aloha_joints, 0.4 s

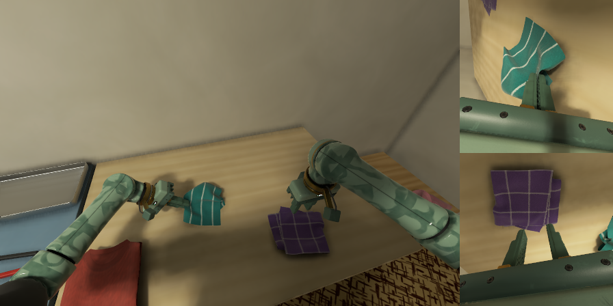R joints 48 39 -50 109 97 -124 80, 457 -201 915, 10 4 -99, -26 96 1, 34. L joints 32 25 -26 71 101 -80 40, 529 156 819, 18 -73 -66, -16 63 -76, 2. Torso joints 360. Base. Head 0 42. Camera 143 1 1403, 74 0 -67, 0 -100 0
[0.561, 0.434, -0.452, 1.243, 1.764, -1.395, 0.703, 0.02, 0.841, 0.676, -0.873, 1.904, 1.694, -2.163, 1.396, 0.30, 0.360, 0.000, 0.000, 0.000, 0.001, 0.732]

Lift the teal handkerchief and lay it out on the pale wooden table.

[0.659, 0.504, -0.564, 1.447, 1.690, -1.502, 1.056, 0.05, 0.728, 0.711, -0.774, 2.071, 1.493, -1.987, 1.222, 0.30, 0.360, 0.000, 0.000, 0.000, 0.001, 0.733]
